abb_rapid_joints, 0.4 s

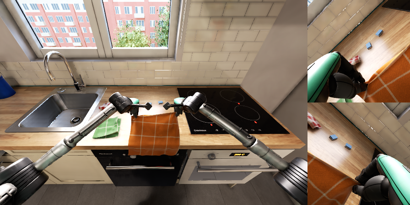R joints 38 36 -47 104 22 -69 43, 545 -125 282, 13 1 -99, 99 11 13, 0, tips 13 40 125, 20 49 125, 3 47 125, -13 47 121, -28 49 109. L joints 37 30 -45 102 18 -73 41, 541 97 281, 12 -1 -99, -99 11 -12, 0, tips 14 -38 126, 18 -51 126, 3 -48 126, -13 -47 122, -28 -49 110. Torso joints 422. Base. Head 0 39. Camera 88 0 733, 77 0 -63, 0 -100 0
T_ROB_R: MoveAbsJ [37.9,35.7,-46.6,103.7,22.1,-69.5,42.7], vmax, fine, tool0;
T_ROB_R: g_MoveTo 0.0;
T_ROB_R: Set_thumb [13.2,40.2,124.8];
T_ROB_R: Set_index [20.0,48.7,124.9];
T_ROB_R: Set_middle [3.4,47.0,125.2];
T_ROB_R: Set_ring [-12.5,47.2,121.4];
T_ROB_R: Set_little [-28.0,49.1,109.4];
T_ROB_L: MoveAbsJ [36.8,29.6,-45.3,102.5,18.3,-73.2,41.3], vmax, fine, tool0;
T_ROB_L: g_MoveTo 0.0;
T_ROB_L: Set_thumb [13.7,-38.3,125.5];
T_ROB_L: Set_index [18.4,-51.2,125.7];
T_ROB_L: Set_middle [3.1,-48.1,126.2];
T_ROB_L: Set_ring [-12.7,-47.3,121.8];
T_ROB_L: Set_little [-27.9,-49.1,109.6];
Set_torso [422.4];
Set_base [0.0,0.0,0.0];
Set_head [0.0,38.9];

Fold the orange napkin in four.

T_ROB_R: MoveAbsJ [41.2,30.3,-47.5,90.3,21.4,-61.7,39.1], vmax, fine, tool0;
T_ROB_R: g_MoveTo 0.5;
T_ROB_R: Set_thumb [18.1,65.7,113.7];
T_ROB_R: Set_index [19.8,35.7,119.1];
T_ROB_R: Set_middle [4.5,40.6,121.8];
T_ROB_R: Set_little [-27.9,49.9,109.4];
T_ROB_L: MoveAbsJ [40.9,25.1,-46.6,88.8,18.3,-65.3,38.2], vmax, fine, tool0;
T_ROB_L: Set_thumb [17.8,-66.1,113.9];
T_ROB_L: Set_index [19.3,-37.1,119.8];
T_ROB_L: Set_middle [4.5,-40.2,122.1];
T_ROB_L: Set_ring [-12.7,-47.9,121.8];
T_ROB_L: Set_little [-27.7,-50.0,109.6];
Set_base [0.1,0.0,0.0];
Set_head [0.2,39.0];
